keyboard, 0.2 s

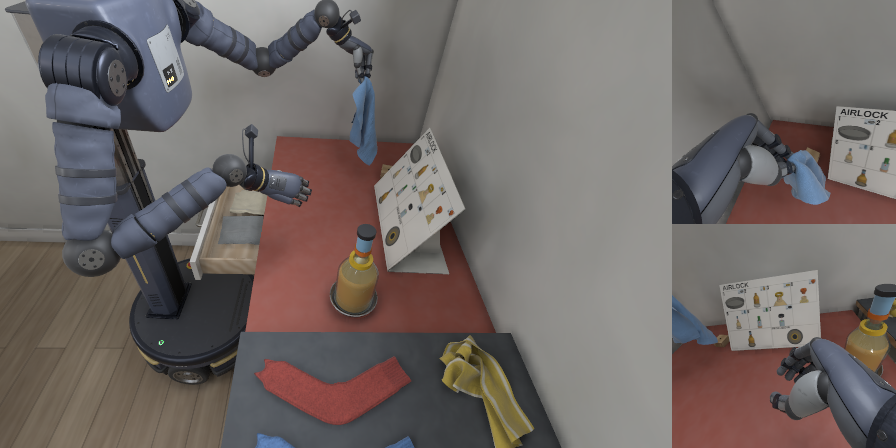R -64 591 766, 16 70 69, 98 -1 -22, 25, tips 15 27 125, 21 67 125, 4 67 125, -13 68 121, -27 70 109. L 131 427 1144, 23 93 -30, -79 0 -62, 0, tips 15 -37 125, 21 -50 126, 4 -49 126, -12 -47 121, -27 -49 109. Base. Camera 1572, 6 69 72, 100 -8 0

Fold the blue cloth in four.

R> x1 L> a13 r1 s25 i2 e2 j1
